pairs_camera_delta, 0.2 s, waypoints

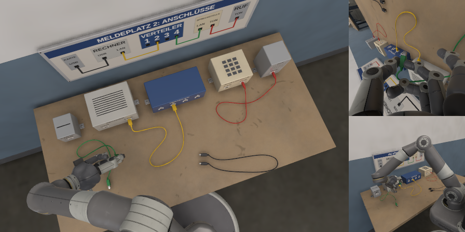R -234 168 1011, 60 -32 73, -72 18 67, 6, tips 0 -27 181, 30 78 177, 0 2 170, -30 -25 119. Base. Camera 2025, 1 -24 -97

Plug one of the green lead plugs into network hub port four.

position x=+16 y=-21 z=-6 rotation rx=+8.0 ry=-2.0 rz=+4.2 grip=-6 thumb thumb_x=+0 thumb_y=+10 thumb_z=-3 index index_x=+0 index_y=+0 index_z=+0 middle middle_x=+0 middle_y=-13 middle_z=-7 ring ring_x=+0 ring_y=+0 ring_z=+1 | base forward=+0 left=+0 turn_left=+0.0
